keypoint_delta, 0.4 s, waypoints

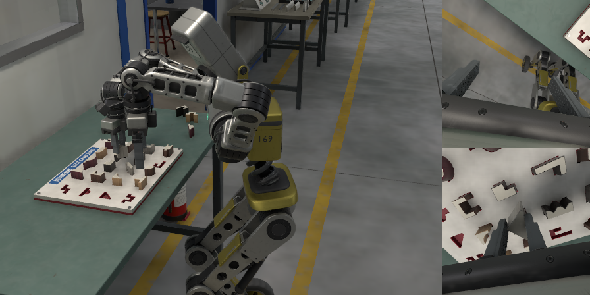R -356 801 1707, 1 100 1, 44 -1 90, 27. L -210 613 1272, 0 100 0, -7 0 100, 110. Base. Camera 907, 0 42 91, 100 1 0

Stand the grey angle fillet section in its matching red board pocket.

R485500403504500528493501470 L500500500500500500500500500
